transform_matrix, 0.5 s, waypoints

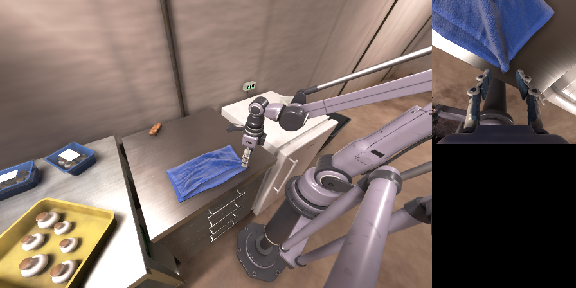R 253 51 65, 0 0 -100, 34 -94 0, 52. Camera 59 422 521, 52 -51 -69, -70 -72 0
matrix: 0.939 0.344 0.000 0.253 0.344 -0.939 -0.004 0.051 -0.001 0.003 -1.000 0.065; gripper: 0.052

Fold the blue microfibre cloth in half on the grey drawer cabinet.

matrix: 0.975 -0.222 0.000 0.304 -0.222 -0.975 0.000 0.121 0.000 0.000 -1.000 0.081
